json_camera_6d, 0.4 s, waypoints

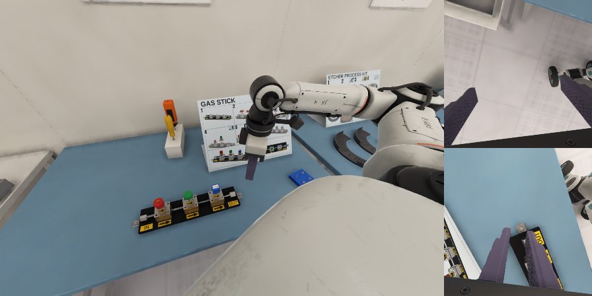R 92 80 485, 0 76 66, -25 63 -73, 24. L -547 266 -59, 0 75 66, 75 -44 49, 128. Base. Head -41 41. Camera 1370, 0 -75 -66
{"right": {"position": [0.092, 0.080, 0.485], "rotation": [0.968, 0.168, -0.187, -0.252, 0.634, -0.732], "gripper": 0.024}, "left": {"position": [-0.547, 0.266, -0.059], "rotation": [-0.660, -0.497, 0.564, 0.751, -0.438, 0.494], "gripper": 0.128}, "base": [0.000, 0.000, 0.000], "head": [-0.721, 0.722]}

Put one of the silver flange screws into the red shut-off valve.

{"right": {"position": [0.178, 0.076, 0.525], "rotation": [0.976, -0.146, 0.160, 0.217, 0.644, -0.734], "gripper": 0.024}, "left": {"position": [-0.547, 0.266, -0.059], "rotation": [-0.660, -0.497, 0.564, 0.751, -0.437, 0.495], "gripper": 0.128}, "base": [0.000, 0.000, -0.001], "head": [-0.720, 0.721]}
